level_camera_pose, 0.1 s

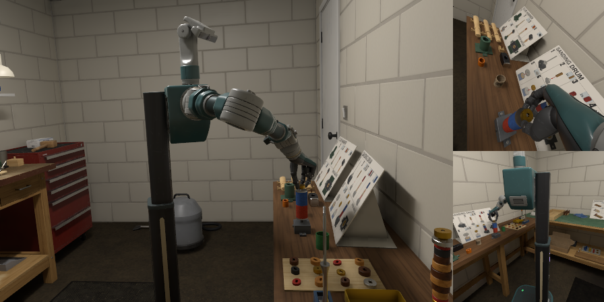R 261 333 1321, -3 100 6, 79 -1 61, 21, tips 13 30 123, 24 64 125, 7 68 125, -10 43 56, -22 42 51. Base. Camera 515, -1 14 99, 100 5 0
R565583580497600506579499561021t500500500i500500500m500500500r500500500l500500500 B500500500

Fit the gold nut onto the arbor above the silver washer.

R564583581498600506594500533006t506514497i498492498m499491497l501499501
